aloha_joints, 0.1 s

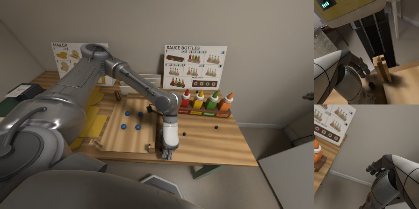R joints 54 105 -45 108 -87 59 -155, 538 -439 247, 0 0 -100, 100 0 0, 104, tips 9 -10 133, 25 112 135, 6 113 135, -11 113 131. L joints 81 45 -86 137 114 -60 -50, 299 60 31, -11 17 -98, 86 51 0, 47, tips 14 -20 134, 26 -84 135, 7 -83 135, -11 -43 71. Torso joints 697. Base. Camera 129 24 533, 62 22 -75, 33 -94 0
[1.406, 0.786, -1.506, 2.387, 1.998, -1.053, -0.869, 0.46, 0.014, -0.020, 0.134, 0.026, -0.084, 0.135, 0.007, -0.083, 0.135, -0.011, -0.043, 0.071, 0.934, 1.835, -0.778, 1.877, -1.518, 1.023, -2.710, 1.00, 0.009, -0.010, 0.133, 0.025, 0.112, 0.135, 0.006, 0.113, 0.135, -0.011, 0.113, 0.131, 0.697, 0.000, 0.000, 0.000]

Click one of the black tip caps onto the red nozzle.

[1.387, 0.781, -1.526, 2.384, 1.963, -1.046, -0.871, 0.39, 0.014, -0.024, 0.134, 0.026, -0.080, 0.135, 0.007, -0.078, 0.135, -0.011, -0.043, 0.071, 0.934, 1.835, -0.778, 1.878, -1.517, 1.023, -2.711, 1.00, 0.009, -0.010, 0.133, 0.025, 0.112, 0.135, 0.007, 0.113, 0.135, -0.011, 0.113, 0.131, 0.697, 0.000, 0.000, 0.000]
